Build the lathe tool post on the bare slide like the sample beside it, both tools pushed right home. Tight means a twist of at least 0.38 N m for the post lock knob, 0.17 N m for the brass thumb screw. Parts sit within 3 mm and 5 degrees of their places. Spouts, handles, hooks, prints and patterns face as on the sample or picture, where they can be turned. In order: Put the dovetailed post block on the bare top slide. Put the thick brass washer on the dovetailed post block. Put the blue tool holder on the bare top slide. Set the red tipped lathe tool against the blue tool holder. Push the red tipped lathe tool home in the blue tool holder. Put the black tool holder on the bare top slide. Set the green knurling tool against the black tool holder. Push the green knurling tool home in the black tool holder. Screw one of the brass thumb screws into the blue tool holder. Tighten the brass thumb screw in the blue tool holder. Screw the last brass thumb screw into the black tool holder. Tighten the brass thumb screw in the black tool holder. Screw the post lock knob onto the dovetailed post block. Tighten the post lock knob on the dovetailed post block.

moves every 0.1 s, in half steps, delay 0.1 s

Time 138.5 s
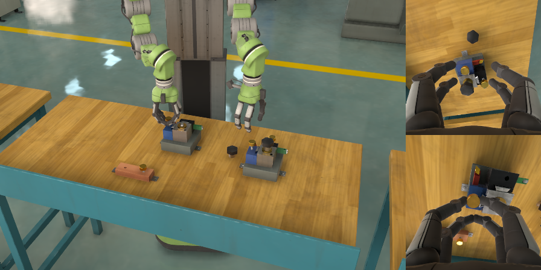C535 R459721587501600500598499480017t519484646i518517646m482505641r482496641e435678658 L533707562500600500553500585064t519540647i518460647m482460647r482540647e531656638

R484498512501618502500
R488496515500618500500
R492498517500618500500
R493498519500618500500
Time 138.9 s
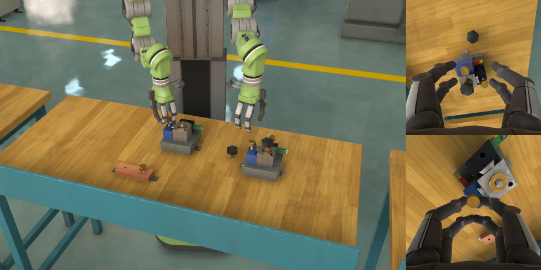C535 R457721589500600500548500413017t519484646i518517646m482505641r482496641e434681659 L533707562500600500553500585064t519540647i518460647m482460647r482540647e531656638

R496498519500616500500
R500498519500604500500
R502498515500586500500
R501498509502550499500
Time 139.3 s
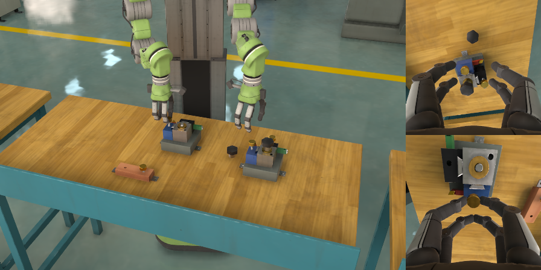C535 R456721592500600500479500402017t519484646i518517646m482505641r482496641e434684662 L533707562500600500553500585064t519540647i518460647m482460647r482540647e531656638

R500498504502518499500
Rt499531483i501456472m500471481r500528481
Rt499525487i501463479m500478487r500521487
Rt499517493i501474488m500486493r500514493
Rt500506498i500490497m500495498r500505498
R499496503500496500500t501500500i500500501m500500499r500501500
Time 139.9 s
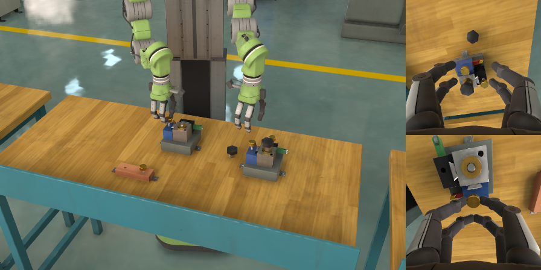C535 R457721593500600500458500409018t518483646i518517646m482505642r482495641e434685662 L533707562500600500553500585064t519540647i518460647m482460647r482540647e531656638

Rt501499500i500501500m500500499r500500499
R500498500500490500500t500499499i500501499m500501499r500499499
R505500497499464498500t500498499i500501499r500498499
R511500491499432498500t500495499i500504499m500507501r500493501
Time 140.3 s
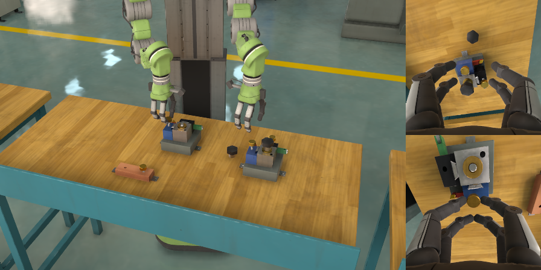C535 R457721593500600500464500407023t519481646i518520647m482508642r482493641e434685662 L533707562500600500553500585064t519540647i518460647m482460647r482540647e531656638

R514500492500406500500t500495500i500505499m500511503r500488503
R513498494500390500500t500497501i500503500m500512504r500487504
R508498497500382500500m500510503r500490503
R506498499499380498500m500506502r500494502
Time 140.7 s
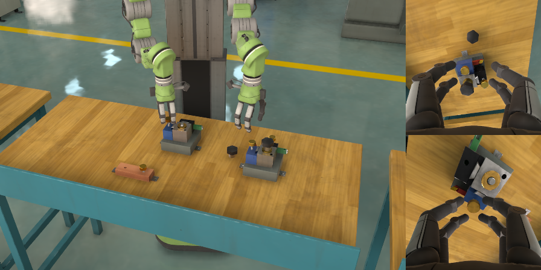C535 R459721591500600501533500406032t519476646i518524646m482519645r482481645e434683660 L533707562500600500553500585064t519540647i518460647m482460647r482540647e531656638

R503500501500382500500m500504501
R502500499500382500500r500498501
R502500499500380500500
R504498500499380498500
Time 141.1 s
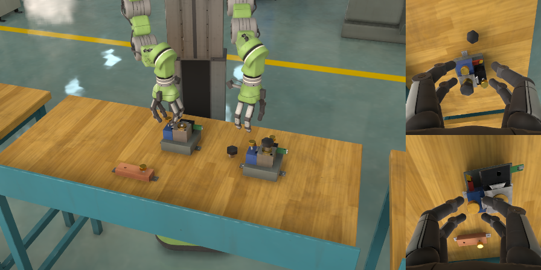C535 R460721591500600501589500455032t519476647i518524646m482523646r482477646e435680660 L533706562500600500553500585064t519540647i518460647m482460647r482540647e531656638

R506498501499382498500
R505498504500382500500
R503498505498380501500
R503500505500380500500
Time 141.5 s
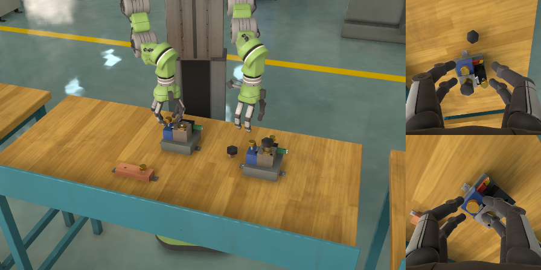C535 R461721590500600501587500549032t519476647i518524646m482524646r482477646e435677660 L533707562500600500553500585064t519540647i518460647m482460647r482540647e531656638

R501500506500382500500
R501498506499380498500
R501498506499380498500
R500498507500380500500
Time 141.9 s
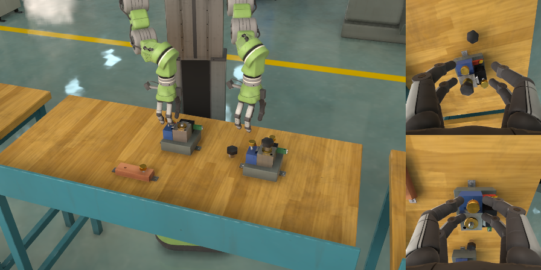C535 R462721591500600500529500596032t519476647i518524646m482524646r482477646e434674661 L533707562500600500553500585064t519540647i518460647m482460647r482540647e531656638

R499500506498382501500
R499500506500382500500
R497500507500382500500
R495498508499382498500
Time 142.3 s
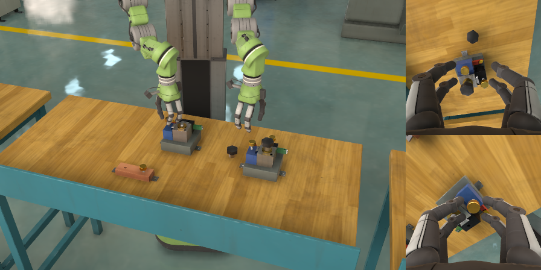C535 R462721592500600500437499577032t519476647i518524646m482524646r482477646e434670663 L533707562500600500553500585064t519540647i518460647m482460647r482540647e531656638

R495498510499382498500
R495498515500384500500
R492500517500394500500
R489500516500412500500
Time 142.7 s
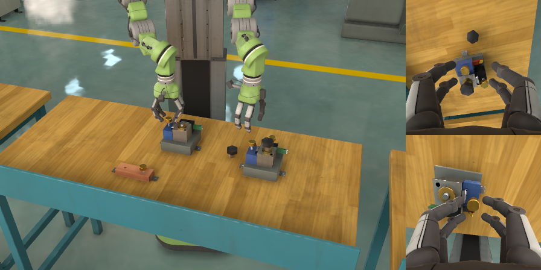C535 R461721594500600500401500514032t519476647i518524646m482524646r482477646e433667665 L533707562500600500553500585064t519540647i518460647m482460647r482540647e531656638

R491500513500450500500
R497500507500482500500
hold
R500498500
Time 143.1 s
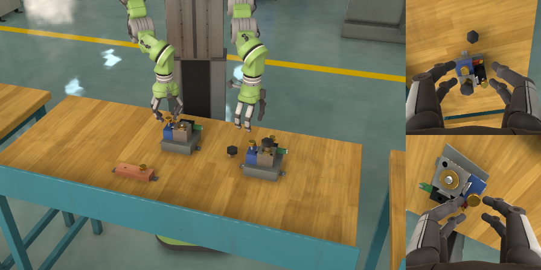C535 R459721596500600500404500472032t519476647i518524646m482524646r482477646e432665668 L533706562500600500553500585064t519540647i518460647m482460647r482540647e531656638

Rt499503500i500498500m500498500r500502500
R499498503500502500500t499508500i500492500m500493500r500508500
Rt500511500i500489500m500489500r500511500
R501498502498504501500t500503499i500495499m500496499r500505499e498486501 Le500502500
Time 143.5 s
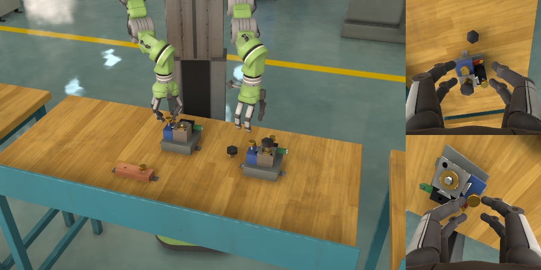C535 R459721596500600500404500473023t518481647i518520647m482520646r482481646e432665667 L533707562500600500553500585064t519540647i518460647m482460647r482540647e531656638

Rt500514494i500480491m500482492r500518492
R501500502500504500500t500526486i500463479m500467481r500532480
R501500502500510500500t500533480i500455469m500462473r500538472
R504498502500536500500i500456470m500470479r500530479
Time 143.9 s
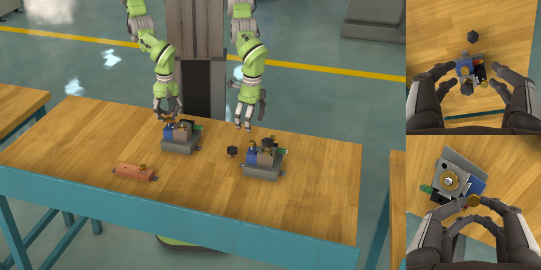C535 R460721596500600500403500476018t518484646i518518646m482505641r482495641e432663668 L533707562500600500553500585064t519540647i518460647m482460647r482540647e531656638

R509498504499566498500t500533480i500454469m500469478r500531478
R514498500499594498500t500533481m500469479
R515498498500610500500
R515498493500618500500
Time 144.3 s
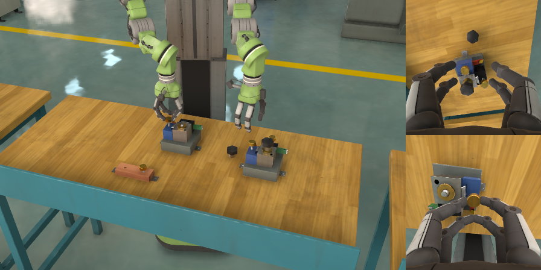C535 R462721596500600500404500529018t518484645i518518646m482505641r482495641e432666667 L533706562500600500553500585064t519540647i518460647m482460647r482540647e531656638

R514498492500620500500
R511498488500620500500
R508498486500620500500
R503498486500618500500
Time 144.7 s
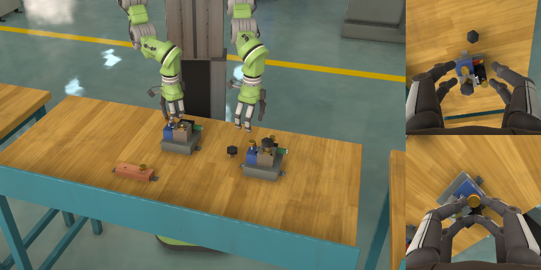C535 R465721593500600500460500592018t518484645i518518646m482505641r482495641e434670663 L533707562500600500553500585064t519540647i518460647m482460647r482540647e531656638

R499498487500618500500
R496498486500620500500
R492498486500620500500
R488498489500618500500
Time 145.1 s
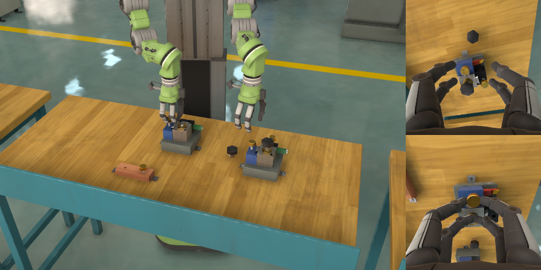C535 R464721589500600500544500590018t518484645i518518646m482505641r482495641e435673659 L533707562500600500553500585064t519540647i518460647m482460647r482540647e531656638

R487498491501618502500
R485498495501620502500
R482498497500620500500
R482498502500620500500
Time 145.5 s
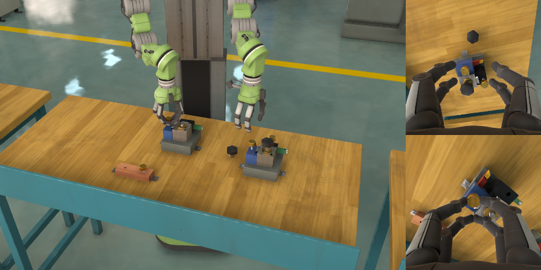C535 R462721587500600501594500535018t518484645i518518646m482505641r482495641e436676657 L533707562500600500553500585064t519540647i518460647m482460647r482540647e531656638

R482498504500618500500
R484498508500618500500
R486498511500618500500
R488498515500618500500
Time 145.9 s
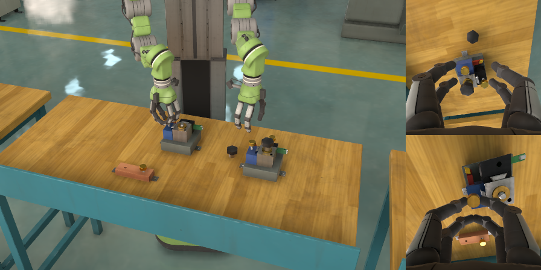C535 R458721588501600500587500451018t518484645i518518646m482505641r482495641e435680658 L533706562500600500553500585064t519540647i518460647m482460647r482540647e531656638

R492498517500620500500
R495498518501620502500
R497498518500616500500
R502498518500604500500
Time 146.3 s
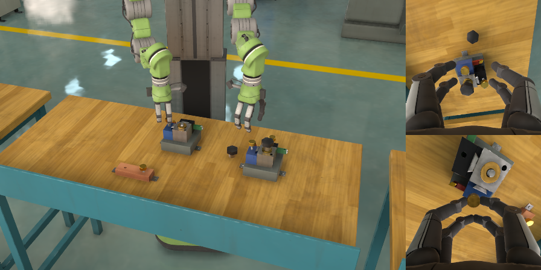C535 R456721591500600500507500400018t518484645i518518646m482505641r482495641e434683661 L533706562500600500553500585064t519540647i518460647m482460647r482540647e531656638

R502498515500586500500
R501498509500552500500
hold
hold
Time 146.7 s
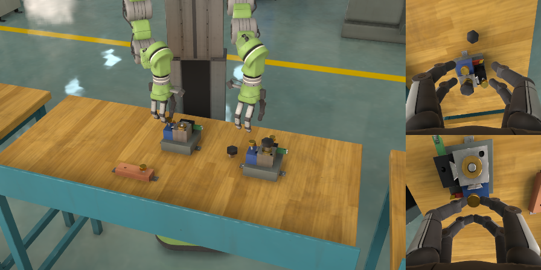C535 R457721593500600500458500409018t518484645i518518646m482505641r482495641e433685662 L533707562500600500553500585064t519540647i518460647m482460647r482540647e531656638

hold
Rt500518492i500474488m500483490r500517490
R498496501500498500500t499500500i500499500m500499500r500501500
R498496501500496500500t500499500i500501500m500501500r500499500
R500498500499490498500t500499500i500501500m500501500r500499500
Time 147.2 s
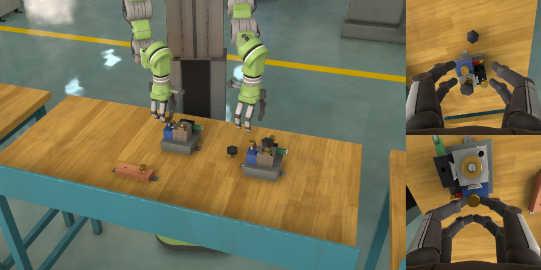C535 R456721593500600500458500409021t517482646i518519646m482506642r482494642e434685662 L533707562500600500553500585064t519540647i518460647m482460647r482540647e531656638

R505500497499464498500t500499499i500501499m500501499r500499499
R512500493500432500500t500499500i500502500m500502500r500499500
R514500492500404500500t501495500i500505500m500510502r500490502
R513498494500388500500t501496501m500513504r500488504
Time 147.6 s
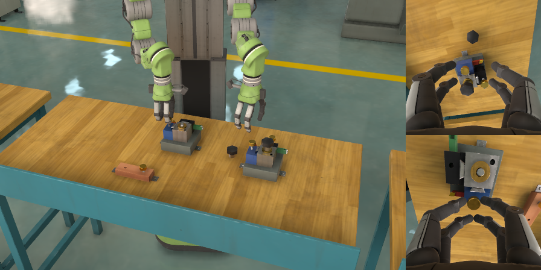C535 R458721592500600500492500400025t518480646i518521646m482508642r482492642e434684661 L533706562500600500553500585064t519540647i518460647m482460647r482540647e531656638

R508498497500382500500i500502501m500512504r500488504
R504498500500380500500m500508503r500492503
R502500499500380500500m500505501r500495501
R503500498500380500500r500497501
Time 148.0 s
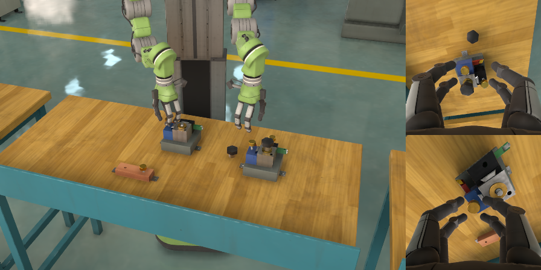C535 R460721591500600500571500429032t518477647i518524647m482522646r482479646e434682660 L533707562500600500553500585064t519540647i518460647m482460647r482540647e531656638

R504500500500380500500
R503498501500382500500
R504498502500382500500r500499500
R504498502500380500500
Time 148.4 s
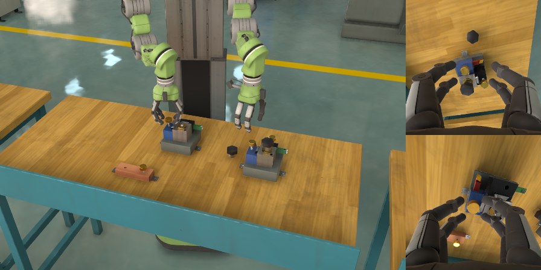C535 R460721590500600501600500498031t518476647i518524647m482524646r482477647e435679660 L533707562500600500553500585064t519540647i518460647m482460647r482540647e531656638

R505498504499380498500
R503500505499380498500
R501500506500380500500
R501498506500380500500
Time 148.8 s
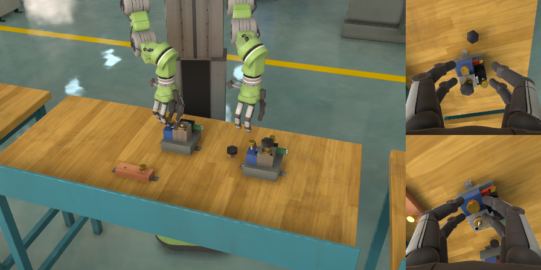C535 R461721591500600500557500582031t518476647i518524647m482524646r482476647e434676661 L533707562500600500553500585064t519540647i518460647m482460647r482540647e531656638

R501498506500380500500
R500498507498380501500
R499500506497382499500
R497500507500380500500
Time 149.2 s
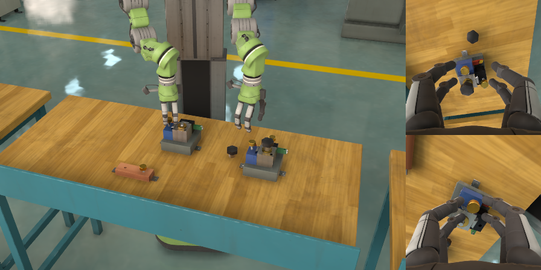C535 R462721592499600500473500596031t518476647i518524647m482524646r482476647e434673662 L533707562500600500553500585064t519540647i518460647m482460647r482540647e531656638

R497498507500380500500
R497498507500380500500
R495500510500382500500
R493500516500384500500
